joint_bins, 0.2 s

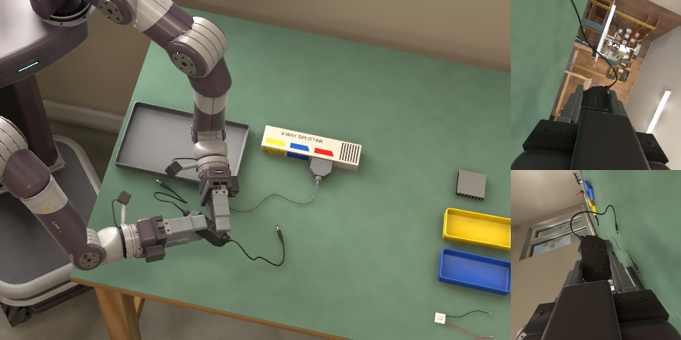R joints -26 97 0 51 -60 -64 123, 539 244 891, 20 97 -14, -13 -11 -99, 49. L joints 31 84 11 86 -51 -86 98, 562 284 883, 93 -36 -8, 13 12 98, 46. Torso joints 786. Camera 1194 -83 2427, -41 28 -87, 48 88 6

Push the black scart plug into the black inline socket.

128 128 128 128 128 128 129 107 128 128 128 128 128 128 128 97 128
